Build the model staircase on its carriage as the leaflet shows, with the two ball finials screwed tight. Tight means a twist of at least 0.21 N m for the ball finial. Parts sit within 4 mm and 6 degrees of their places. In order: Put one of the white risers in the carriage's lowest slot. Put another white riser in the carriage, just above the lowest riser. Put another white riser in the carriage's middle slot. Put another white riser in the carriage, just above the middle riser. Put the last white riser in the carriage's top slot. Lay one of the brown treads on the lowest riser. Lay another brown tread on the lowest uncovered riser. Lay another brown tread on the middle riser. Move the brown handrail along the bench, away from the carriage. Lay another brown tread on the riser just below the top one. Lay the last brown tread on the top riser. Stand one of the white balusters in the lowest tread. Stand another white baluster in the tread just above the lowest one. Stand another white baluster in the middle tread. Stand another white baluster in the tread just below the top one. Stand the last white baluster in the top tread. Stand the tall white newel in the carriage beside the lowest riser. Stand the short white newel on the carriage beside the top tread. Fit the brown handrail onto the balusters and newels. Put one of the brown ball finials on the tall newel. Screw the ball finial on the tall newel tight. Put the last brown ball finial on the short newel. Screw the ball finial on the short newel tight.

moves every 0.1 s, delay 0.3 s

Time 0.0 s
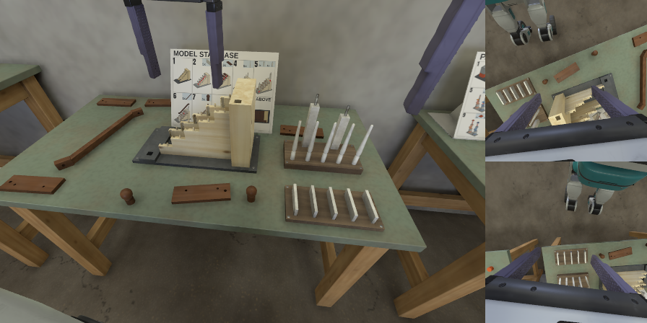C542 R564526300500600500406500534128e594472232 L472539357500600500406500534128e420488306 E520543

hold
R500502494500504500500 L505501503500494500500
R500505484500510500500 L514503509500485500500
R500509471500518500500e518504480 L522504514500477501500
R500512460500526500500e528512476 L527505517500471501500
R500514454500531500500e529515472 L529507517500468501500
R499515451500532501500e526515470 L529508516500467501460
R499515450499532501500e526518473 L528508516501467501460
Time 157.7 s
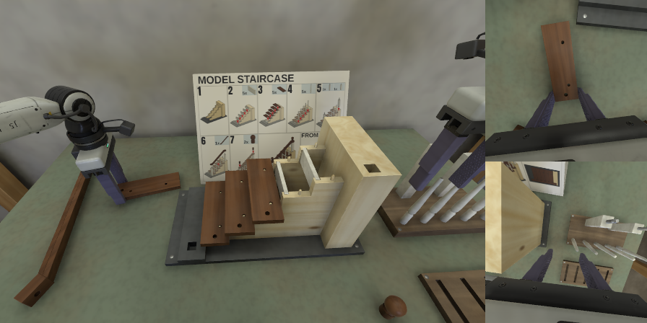C542 R589570318500600500600500507068e632522259 L417612349500600501529501404058e390534279 E495542

L500486499
L500493500
hold
hold
hold
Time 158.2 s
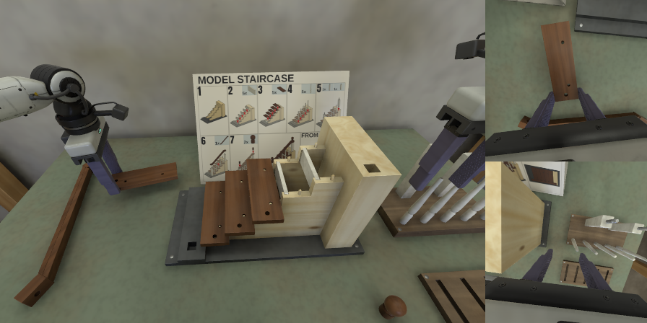C542 R589570318500600500600500507068e632522259 L417603349500600501529501404058e389530279 E495542

R500498500 L500498500
R500494500e500494500 L500494500e500492500
R500488500e500488500 L500488500e500485500
R500483500e500482500 L501482500e500481500
R500478500e500479500 L500478500e500479500
R500474500e499477501 L500473500e500477500
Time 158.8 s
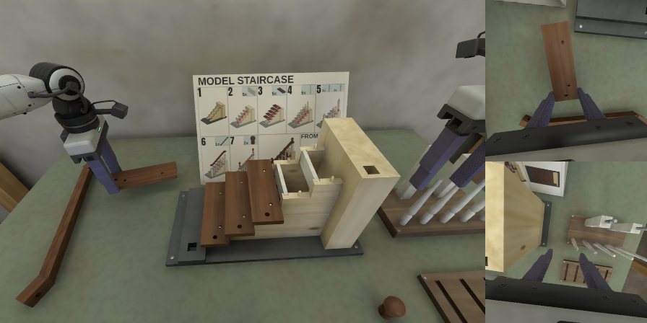C542 R589570318500600500600500507068e632523259 L417603349500600500529500404058e389530279 E495542

R500476500e500479501 L500476500e500479500
R500478500e500479500 L500478500e500479500
R500481500e500480500 L500481499e500480500
R500482500e500481500 L500482500e500481500
R500481500e500481500 L500481500e500481500
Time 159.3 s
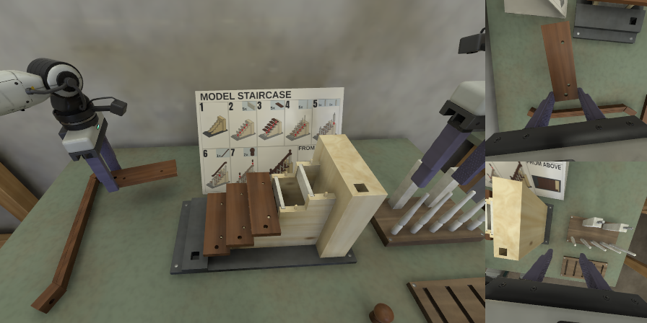C542 R589568318500600500600500507068e632523259 L417601349500600500529500404058e389530279 E495542

R500481500e500481500 L500481500e500481500
R500481500e500481500 L500481500e500481500
R500481500e500481500 L500481500e500481500
R500482500e500482500 L500482500e500482500
R500483500e500483500 L500482500e500483500
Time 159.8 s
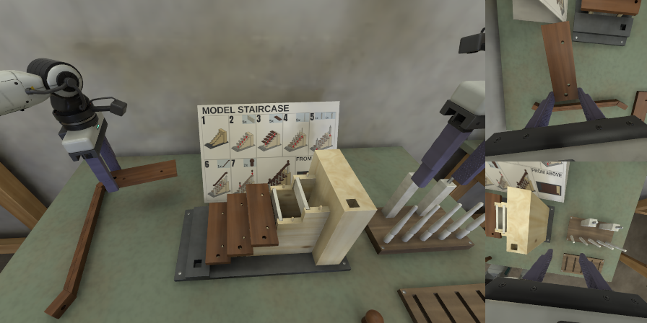C542 R589568318500600500600500507068e632522259 L417601349500600500529500404058e389529279 E495542

R500483500e500483500 L500483500e500483500
R500484500e500483500 L500483500e500483500
R500484500e500483500 L500483500e500484500
R500484500e500484500 L501483500e500484500
R500486500e500485500 L500486500e500485500
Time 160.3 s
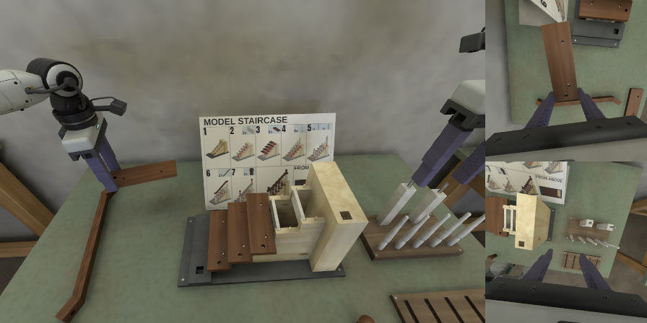C542 R589568318500600500600500507068e632522259 L417601349500600500529500404058e389529279 E495542

R500490499e501487499 L500491500e500487501
Re501492499 L500496500e500493501
hold
hold
hold
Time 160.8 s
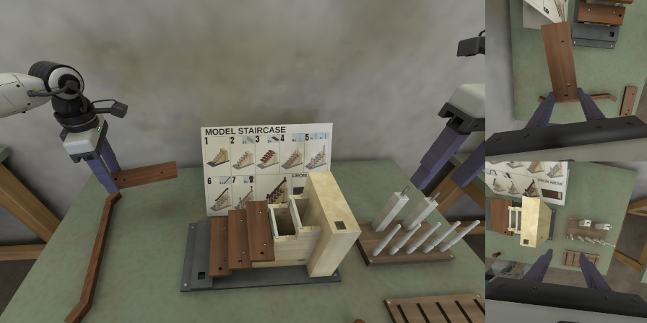C542 R589570318500600500600500507068e632522259 L417603349500600500529500404058e389530279 E495542

hold
L510500496500496499500
L523501492500492499500
L538501487500487500500
L550501482499482500500
L558502479499480500500
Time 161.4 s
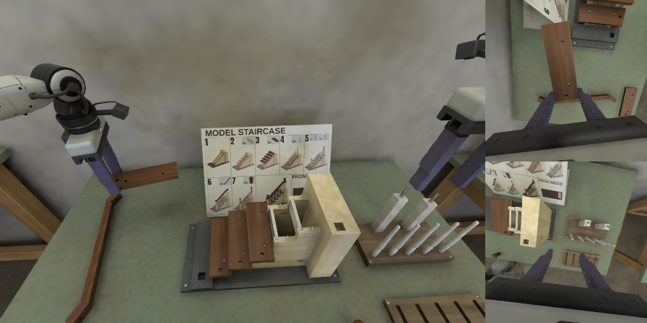C542 R589570318500600500600500507068e632522259 L419603348500600500531500405058e389530279 E495542

L560503479500479499500
L561503479500478499500e522495515
L561503478500477499500e525495516
L561502478500478499500
L562503478500478499500
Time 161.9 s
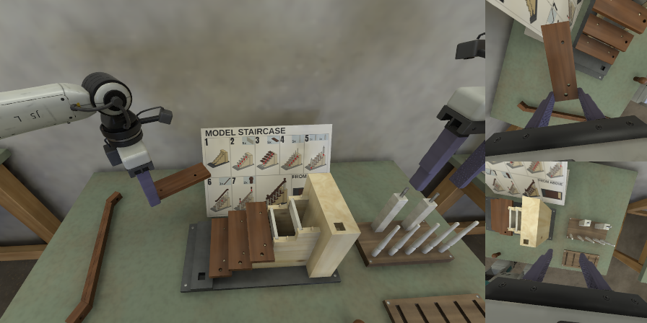C542 R589570318500600500600500507068e632522259 L446604339500600500560501420058e395529284 E495542

L561503479499478499500
L561502479500478499500
L561502478500477499500
L562503478500478499500
L561503479500478499500
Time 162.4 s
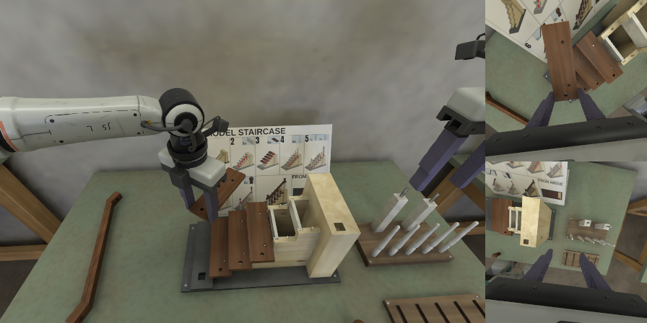C542 R589570318500600500600500507068e632522259 L479606327500600500587500451058e413528293 E495542

L558503480500479499500
L549503483500482499500
L538504486500486500500
L522508492501492500500
L509512497501496499500
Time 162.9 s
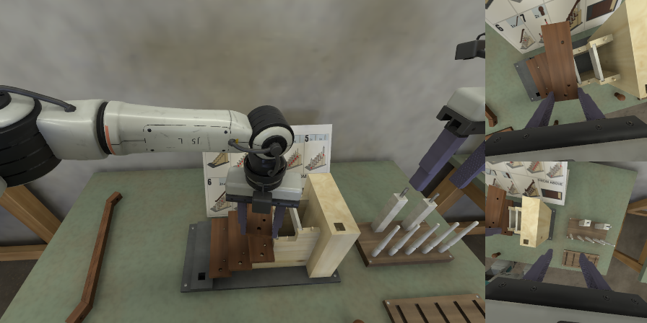C542 R589570318500600500600500507068e632522259 L513608315500600500600500491058e440530298 E495542

L502508500
hold
R500500500 L500500500
hold
hold
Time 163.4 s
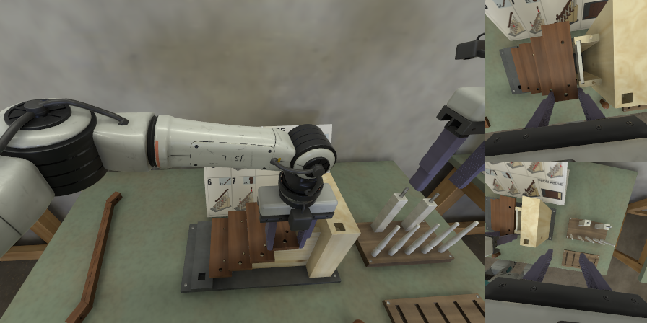C542 R589570318500600500600500507068e632522259 L524612311501600500600499506058e451532298 E495542

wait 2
L502502500500500501500
L504504499
L503504499
L501503500
L500502500
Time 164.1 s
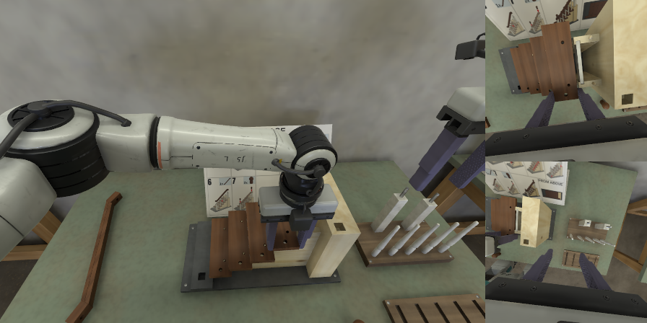C542 R589570318500600500600500507068e632522259 L524613311500600500600500506058e451532298 E495542

L500502501
hold
L499501500
L499500499
L499500499
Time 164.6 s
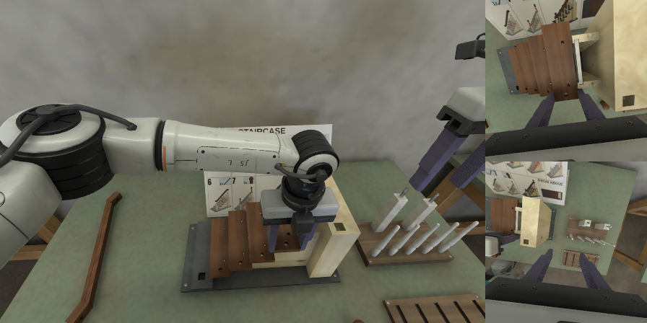C542 R589570318500600500600500507068e632522259 L525615311500600500600500506058e452533297 E495542

L501500499
hold
L501501500
L500502501
hold
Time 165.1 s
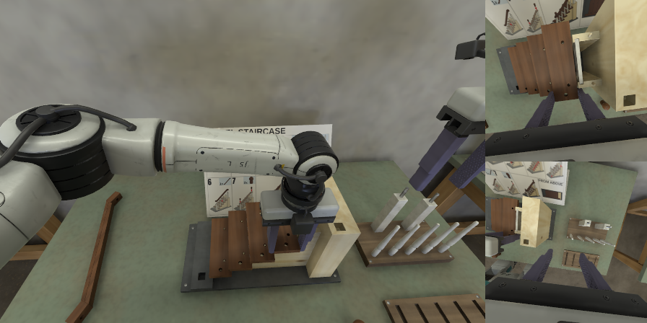C542 R589570318500600500600500507068e632522259 L525615310500600500600500506058e452534297 E495542

hold
L500500500
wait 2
L500503500
L500505500
L500505500
L500503500500500500510
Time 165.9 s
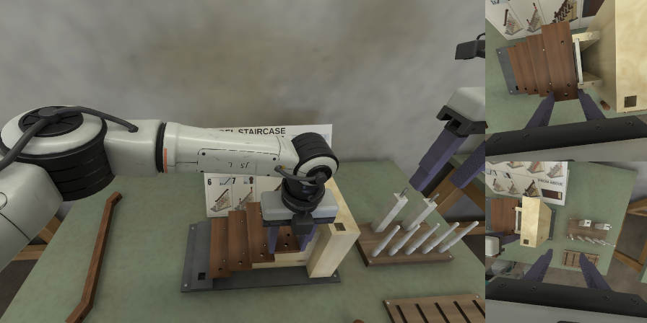C542 R589570318500600500600500507068e632522259 L525616310500600500600500506058e452534297 E495542

hold
hold
hold
hold
hold
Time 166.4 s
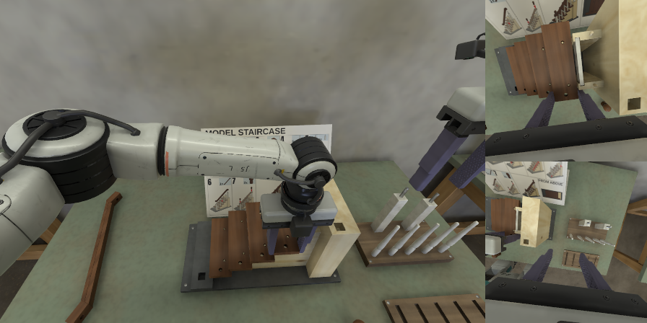C542 R589570318500600500600500507068e632522259 L525617310500600500600500506058e453535297 E495542

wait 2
E499509
E495531
E491558
E488574
E489568
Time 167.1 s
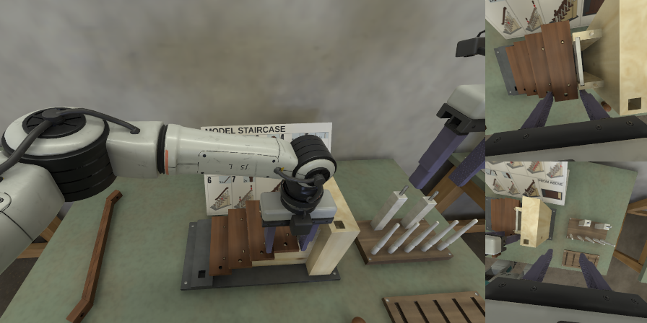C543 R588570318500600500600500508068e632522260 L525617311500600500600500506068e452535298 E495543

E493544
hold
hold
hold
hold
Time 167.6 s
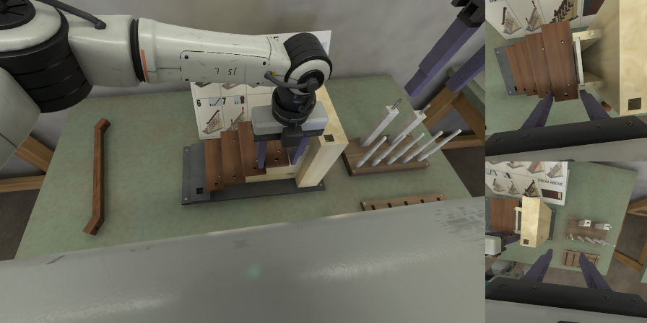C561 R584564328500600500599500513068e630516272 L520612317500600500599500511068e449529300 E492561

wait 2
L500491500
L500482500
L498477499500501501500
L494478498500502501516
L485484493500506500500
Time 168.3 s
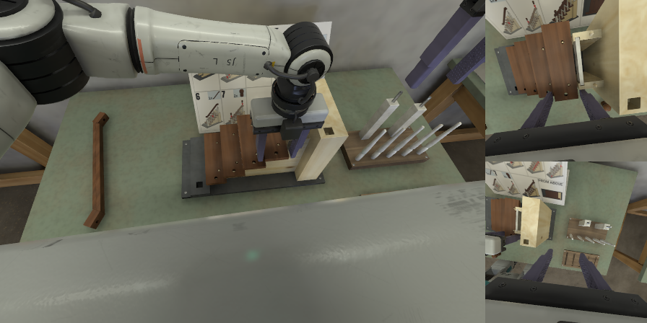C562 R583564329500600500599500513068e630516273 L520610318500600500599500512068e449528301 E492562

L473493488500510500500
L460505482500514500500e460496499
L450515478499517500500e451500496
L445519476499519500500
L444520476500520500500
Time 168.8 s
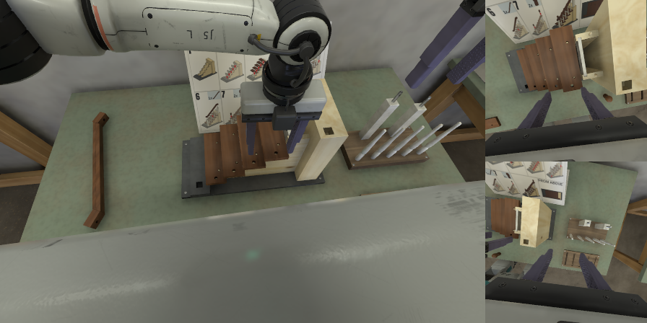C562 R583564329500600500599500513068e630516273 L514601315500600500600500503083e441523301 E492562

L445520475500520500500
L445520475499519501500
L444520475499519501500
L445519475499519501500
L445519475499519501500e454503465
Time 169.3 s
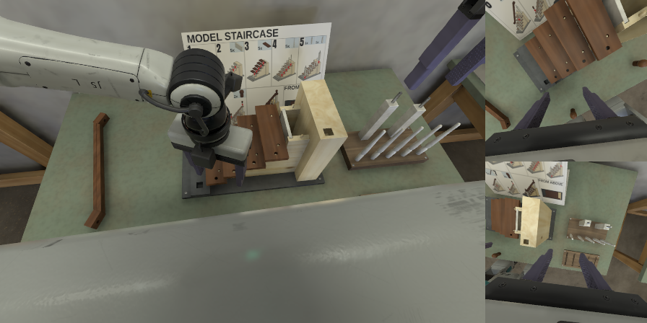C562 R583565329500600500599500513068e630516273 L484611302501600501595500467084e411525295 E492562

L445520475500520501500e454501459
L444519476500520501500e455502452
L444519476500519501500
L445520475499519500500e462511435
L445520475499520500500e467516425
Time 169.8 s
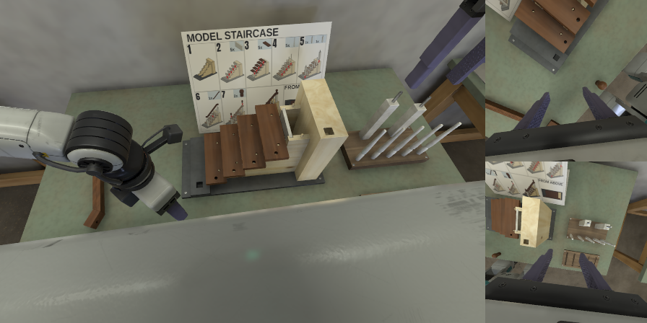C562 R583564329500600500599500513068e630516273 L454621288500600501576500435084e384527276 E492562

L444519476500520501500e475513421
L443519475500519501500
L444519475500519501500
L447518477500519501500
L456516481500516501500
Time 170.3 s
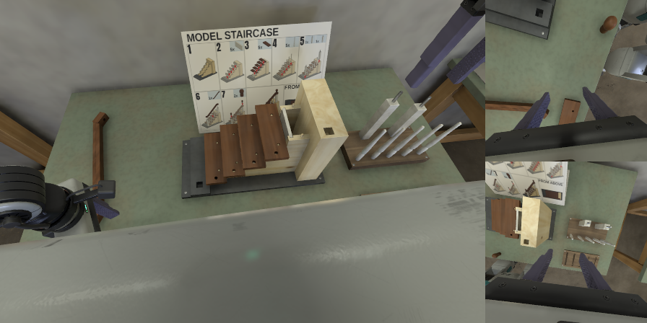C562 R583564329500600500599500513068e630516273 L424632275501600500547500412084e365533239 E492562

L467514485500512501500
L481514492500507501500
L492514497
L498509500500501500500
hold
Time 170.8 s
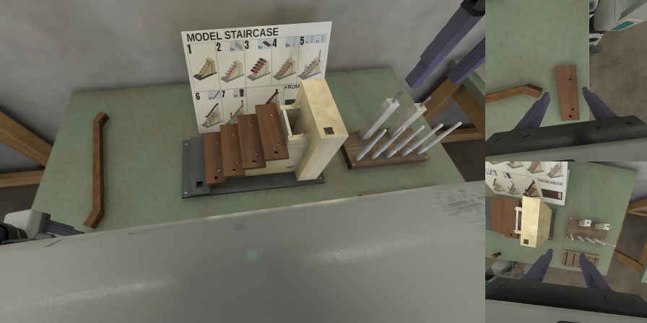C562 R583564329500600500599500513068e630516273 L398641263501600500518500402084e365531211 E492562

R500500500
hold
hold
hold
hold
L500501500
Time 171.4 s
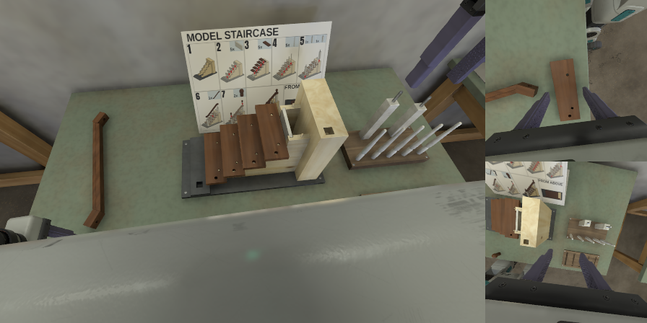C562 R583564329500600500599500513068e630516273 L396645262500600500516500401084e364531212 E492562

L500503500
L500504500
L500505500
L500505500
L500505500
L500504500
L500504500
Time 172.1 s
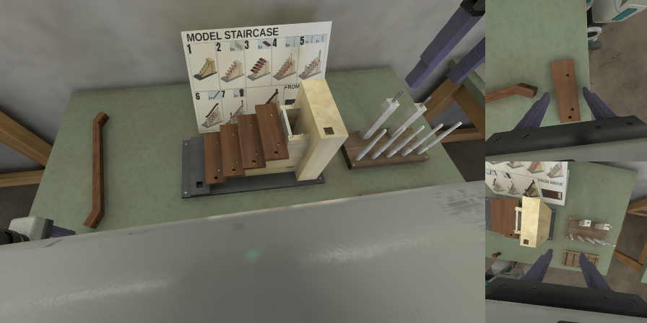C562 R583564329500600500599500513068e630516273 L396647262500600500516500401084e364531214 E492562

L500505500
L500505500
L500503500
hold
hold
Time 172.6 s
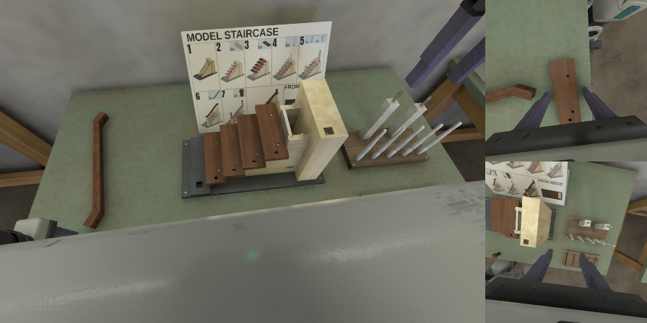C562 R583564329500600500599500513068e630516273 L396650262500600500516500401084e364532216 E492562

L500500500500500501460
L499500500500500501460
L500500500500500500460
hold
L500500500500500500460
L499500500500500500460
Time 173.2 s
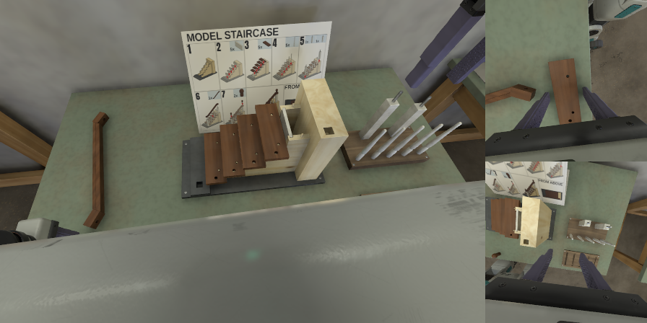C562 R583564329500600500599500513068e630516273 L396650262500600500516500401084e364532217 E492562

L499500500500500500490
L500500500500500500490
L500500500500500500490
hold
hold
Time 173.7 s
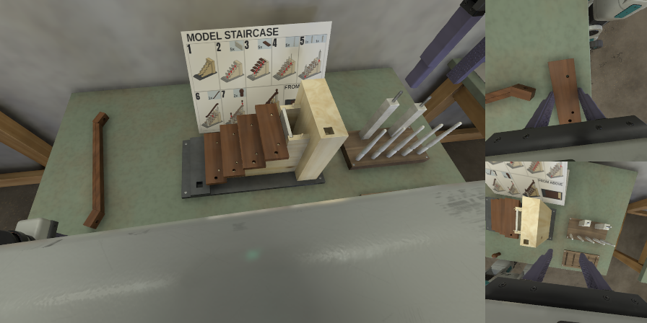C562 R583564329500600500599500513068e630516273 L396650262500600500516500401057e364532217 E492562

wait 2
L504491502499499500500
L510483505499497499500
L525480514499492498500
L541481523498487497500
L551480529497484497500
L555479530497482496500e505511550
L555478530497481496500e509510551
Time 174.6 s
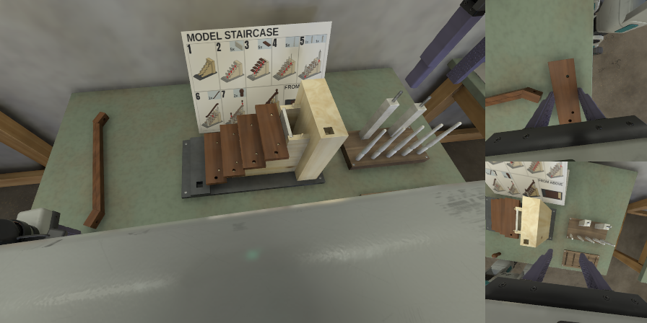C562 R583564329500600500599500513068e630516273 L404643267502600499525499403057e364532218 E492562

L556478530497481496500e512507552
L555478532498482496500e517506552
L555479531498482496500e521505550
L556478531498481495500e525502548
L555478532498481495500e529500546
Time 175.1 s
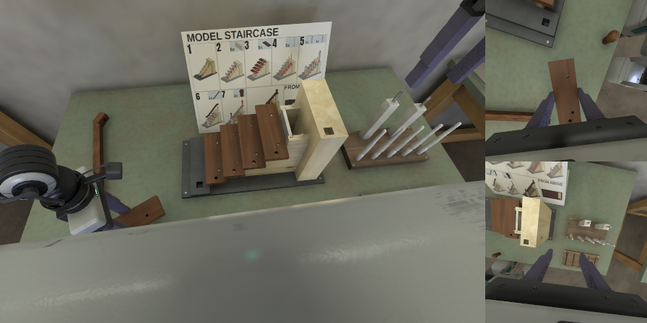C562 R583564329500600500599500513068e630516273 L434632283509599495555490417057e368537246 E492562

L555479532498482496500e531500543
L555478532498482496500e535501540
L555478531497481496500e536500536
L555478531497481495500e539499533
L556478532498482495500e538496529
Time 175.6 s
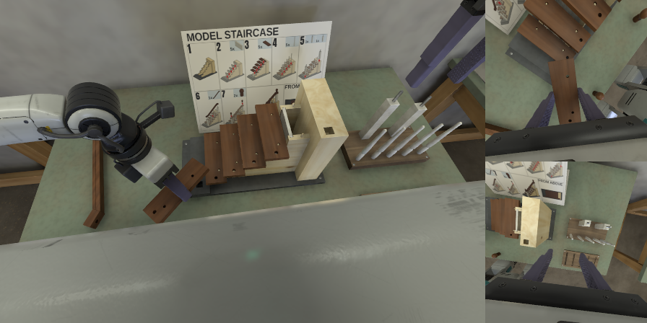C562 R583564329500600500599500513068e630516273 L464620301518598495579482442057e382538273 E492562

L555478532499482496500
L555478532498482496500
L555478532498481496500
L554478533498481496500
L552479532499482496500
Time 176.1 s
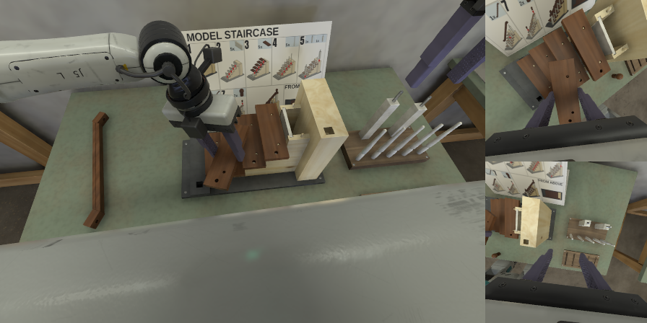C562 R583564329500600500599500513068e630516273 L495608318527596497593474474057e405536291 E492562

L546482528499485496500
L536487522499488497500
L521498514500492498500
L509508508501496499500
L502509503
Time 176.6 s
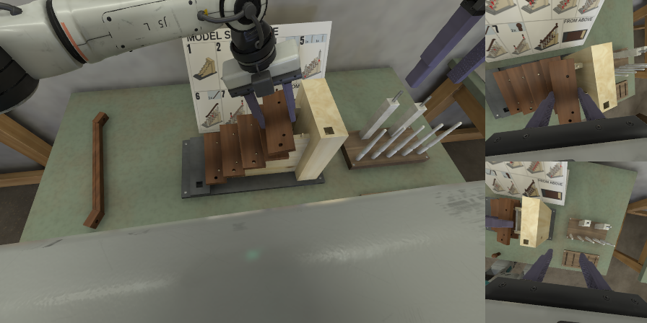C562 R583564329500600500599500513068e630516273 L523597334533594502594467506057e431533300 E492562

hold
hold
hold
hold
hold
hold
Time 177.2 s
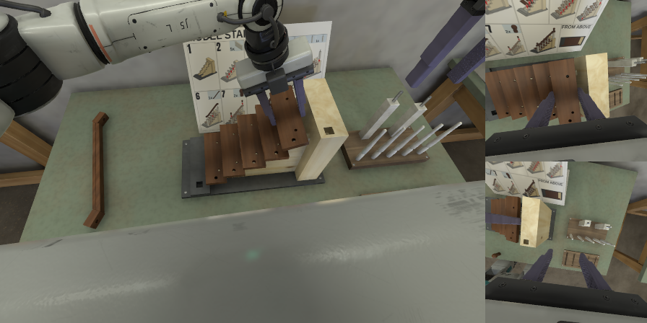C562 R583564329500600500599500513068e630516273 L527599337534594504593466511057e437534301 E492562

L500501501
L501503501
L503505500
L502504500
L501503500
L500503500500499500500
L500503500
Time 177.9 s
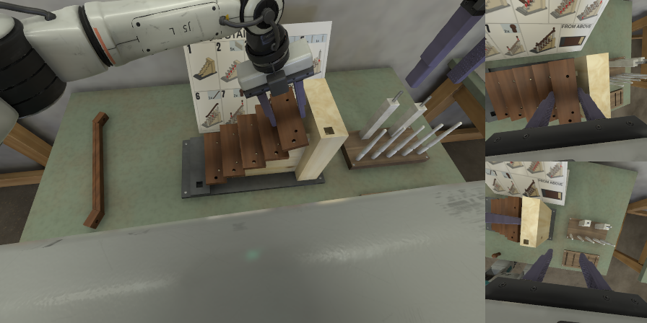C562 R583564329500600500599500513068e630516273 L528600337534594504593466511057e437535301 E492562

L500503500
L500503500
L500500500
hold
hold
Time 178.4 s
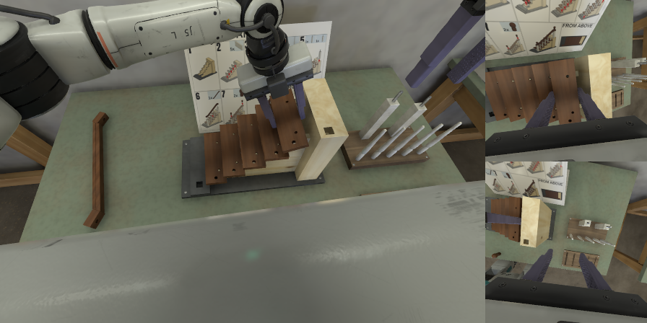C562 R583564329500600500599500513068e630516273 L528601337534594504593466512057e438536301 E492562

hold
hold
hold
L500500500500500500510
L500500500500500500506
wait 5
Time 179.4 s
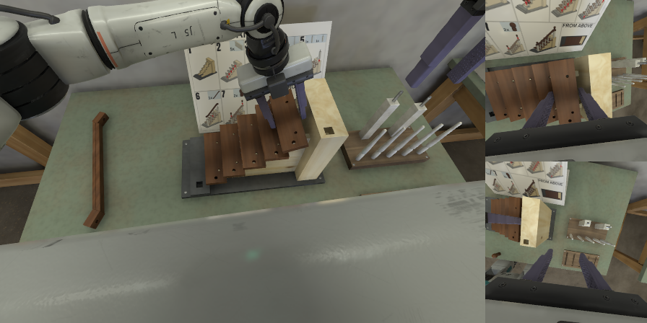C562 R583564329500600500599500513068e630516273 L528601337534594504593466511067e438536301 E492562

L500499500501500495500
L499497500502500489500
L497496500502500486500
L498496500501500485500
L499498500501500490500
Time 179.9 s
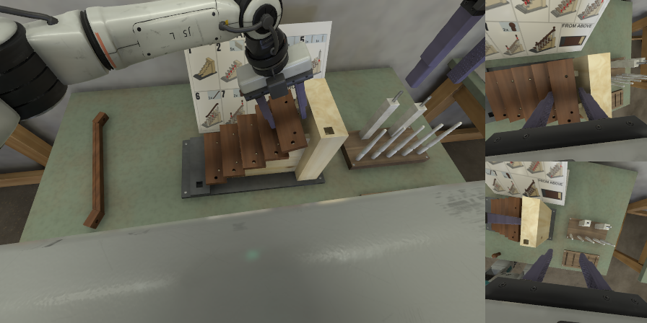C562 R583564329500600500599500513068e630516273 L528601337537593505592463511063e436536300 E492562

hold
hold
L500500499500501500488
hold
L500500500
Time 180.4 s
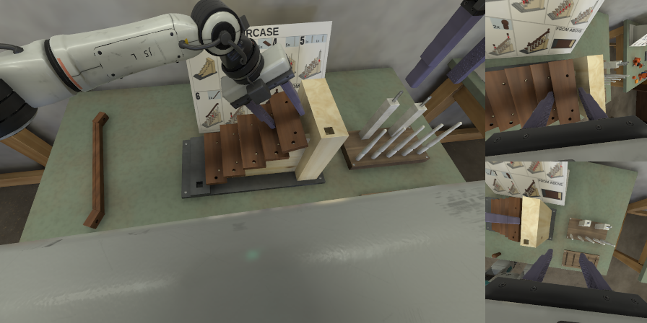C562 R583564329500600500599500513068e630516273 L527600337554584507583446510063e424543298 E492562

hold
hold
hold
hold
hold
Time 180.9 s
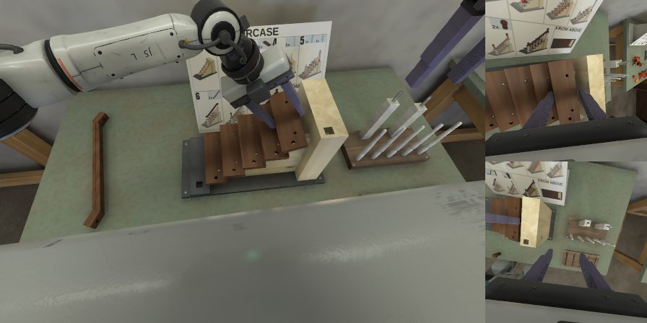C562 R583564329500600500599500513068e630516273 L527600337554584507583446509063e424543298 E492562

hold
hold
L500500500500500500489
hold
L500500500500500500492
hold
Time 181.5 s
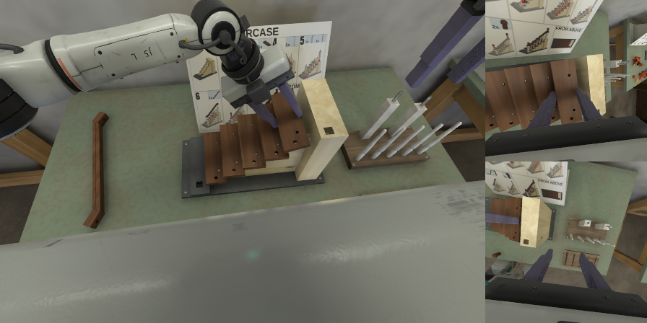C562 R583564329500600500599500513068e630516273 L527600337554584507583446509051e424543298 E492562

L500500500500500500492
hold
L501499500500500500510
hold
L501500500
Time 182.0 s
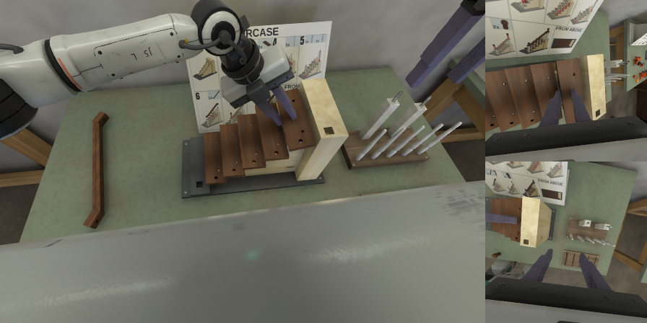C562 R583564329500600500599500513068e630516273 L527600337554584507584446510025e424543298 E492562

hold
hold
hold
hold
hold
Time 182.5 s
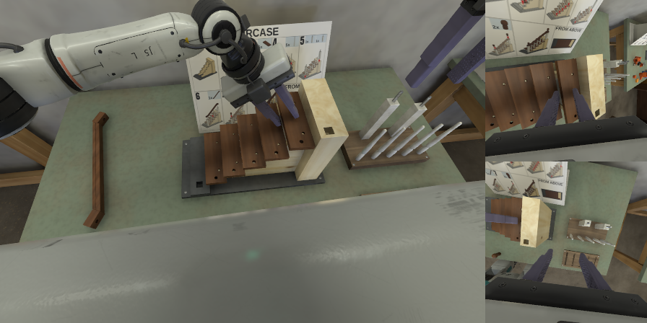C562 R583564329500600500599500513068e630516273 L527600337554584507584446509035e424542298 E492562

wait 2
R502509501 L496492499
R504521503500500500464 L489484497500500501500
R506536505500501500500 L471483492499500503500
R508547507 L452486488499500506500
R509552508500501500500 L441486485499500507500
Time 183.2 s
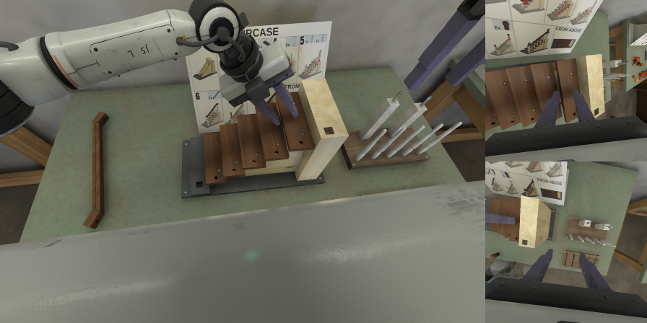C562 R584567329500600500599500513068e630517273 L525597337553584507584446510035e423542298 E492562

R509552507 L437485484498500508500
R508543506501501500500 L435485483498500509500
R506532504 L435485483498500509500
R502523502 L435485483498500508500
R501517501 L434484483498500508500
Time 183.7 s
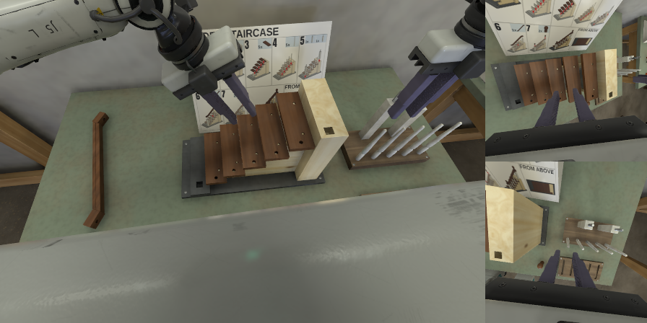C562 R588593333500600499599500512032e631523272 L497589329543590506589456511035e404534291 E492562

R500509501 L434485483498500509500
R500502500 L435485483498500509500e471484467
L435484483498500509500
L434484482498500509500
L434484483498500509500
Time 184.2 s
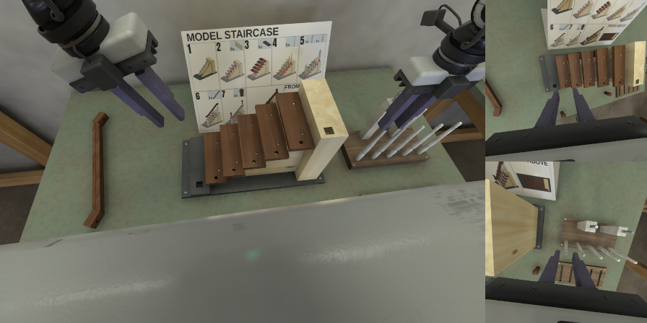C562 R589603334500600500599500511032e631525272 L462581320529596504595471512035e384527275 E492562

L434484483498500509500
L435484483499500509500
L435484483499500509500
L437484484498500509500
L442486486498500508500
